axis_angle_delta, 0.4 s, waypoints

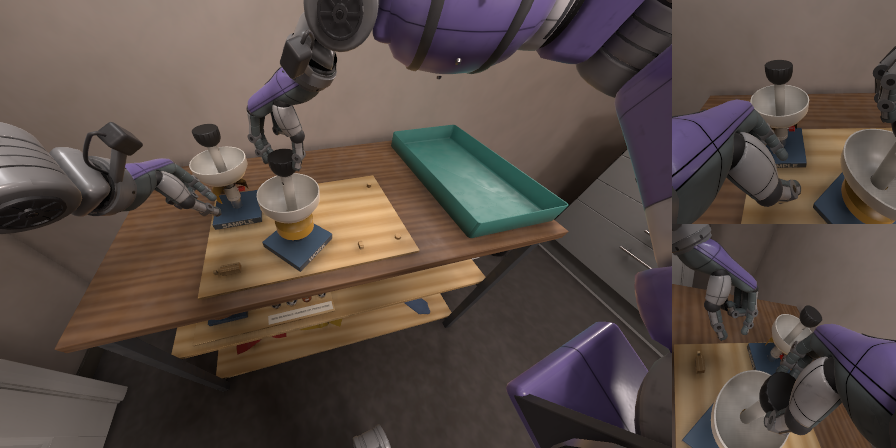R 528 -85 245, 0 0 -100, 80 60 0, 43, tips 15 17 125, 24 75 126, 6 76 126, -10 40 65. L 541 51 182, 6 -53 -85, -100 -10 0, 16, tips 15 -25 124, 15 -69 126, 7 -44 74, -10 -40 66. Base. Head -24 47. Camera 178 -32 447, 62 -27 -73, -40 -92 0

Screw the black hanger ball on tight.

right position: 0.0 0.1 0.0; rotation: 0.00 0.01 -1.00 49.0; gripper: 2.7; thumb: 0.2 2.2 -0.5; index: -0.1 -1.2 -0.3; middle: -0.1 -1.3 -0.4; ring: 0.0 0.0 -0.4
left position: 0.0 0.0 0.0; gripper: 1.6; thumb: 0.0 0.0 0.0; index: 0.0 0.0 0.0; middle: 0.0 0.0 -0.1; ring: 0.0 0.0 0.0
